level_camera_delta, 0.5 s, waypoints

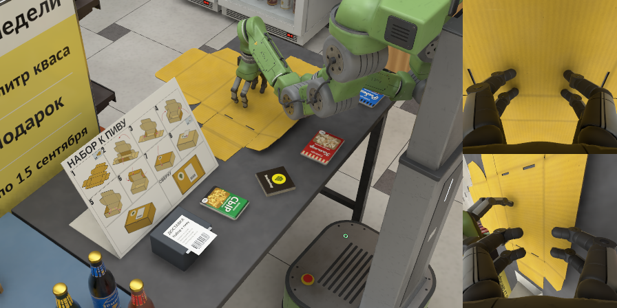R 193 1232 1493, -46 81 37, 63 59 -50, 40, tips 18 -31 131, 18 25 130, -18 24 130, -18 -31 130. L 64 1281 1592, -1 100 1, -62 1 -78, 76, tips 19 46 147, 18 -46 146, -18 -46 147, -18 46 146. Base. Camera 1298, 0 70 71, 100 0 0

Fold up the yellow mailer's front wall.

R520529492498500498506i500506501m500506500r500500500 L502515496498500499499t500500500i500501501m500500500r500497501 B500500500
